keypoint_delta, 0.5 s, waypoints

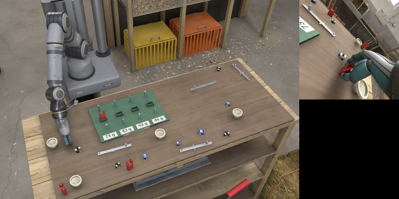R -364 1119 844, -1 100 0, 26 0 -96, 22, tips 13 22 104, 20 56 105, 6 56 105. Base. Camera 1160, 0 72 70, 100 1 0

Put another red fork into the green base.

R503484501506501485499500515t501511497i500493498m499493498 B500500500
